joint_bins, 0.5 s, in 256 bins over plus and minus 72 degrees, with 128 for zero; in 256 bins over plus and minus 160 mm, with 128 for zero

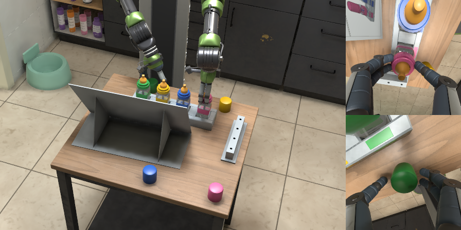R joints -30 -1 71 28 -37 136, 418 5 36, 0 0 -100, -56 -83 0, 65, tips 0 -42 145, 12 41 147, -12 41 147. L joints 0 37 32 -5 -107 -8, 585 228 131, 3 -1 -100, -99 14 -3, 41, tips 0 30 144, 12 -27 146, -12 -29 146. Torso joints 844. Base. Camera 1981 178 1299, -74 -4 -68, -9 99 4

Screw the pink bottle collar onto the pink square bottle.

128 128 128 128 128 128 132 128 128 128 128 128 128 128 128 128 120 105 167 84 157 33 53 128 128 128 128 128 128 128 128 128 128 128 128 128
